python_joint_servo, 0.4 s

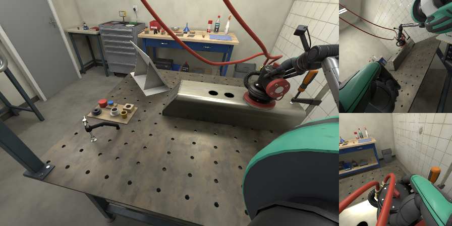R joints -18 58 60 87 45 -68 63, 362 -761 295, 64 6 -77, 10 -100 0, 77, tips 16 4 124, 21 96 125, 3 97 125, -13 94 122, -27 87 110. L joints 114 97 -101 105 -31 82 105, 346 319 337, 6 -42 -91, -9 90 -42, 0, tips 21 -44 80, 17 -47 124, 6 -44 75, -10 -40 66, -22 -38 60. Torso joints 346. Base. Head -32 38. Camera 89 -45 564, 65 -42 -64, -53 -85 2
right.servo_j([-0.310, 1.011, 1.042, 1.521, 0.789, -1.182, 1.094])
right.gripper.move(0.077)
right.move_thumb(0.016, 0.004, 0.124)
right.move_index(0.021, 0.096, 0.125)
right.move_middle(0.003, 0.097, 0.125)
right.move_ring(-0.013, 0.094, 0.122)
right.move_little(-0.027, 0.087, 0.110)
left.servo_j([1.985, 1.689, -1.771, 1.836, -0.534, 1.429, 1.839])
left.gripper.move(0.000)
left.move_thumb(0.021, -0.044, 0.080)
left.move_index(0.017, -0.047, 0.124)
left.move_middle(0.006, -0.044, 0.075)
left.move_ring(-0.010, -0.040, 0.066)
left.move_little(-0.022, -0.038, 0.060)
torso.move(0.346)
base.move(0.000, 0.000, 0.000)
head.move(-0.560, 0.662)

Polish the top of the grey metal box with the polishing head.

right.servo_j([-0.301, 1.009, 1.009, 1.534, 0.805, -1.170, 1.092])
right.gripper.move(0.063)
right.move_thumb(0.011, 0.064, 0.104)
right.move_index(0.020, 0.066, 0.125)
right.move_middle(0.004, 0.073, 0.123)
right.move_ring(-0.011, 0.088, 0.122)
right.move_little(-0.027, 0.088, 0.109)
left.servo_j([1.987, 1.688, -1.770, 1.838, -0.534, 1.428, 1.842])
left.move_index(0.017, -0.048, 0.125)
left.move_middle(0.006, -0.044, 0.074)
left.move_little(-0.022, -0.039, 0.060)
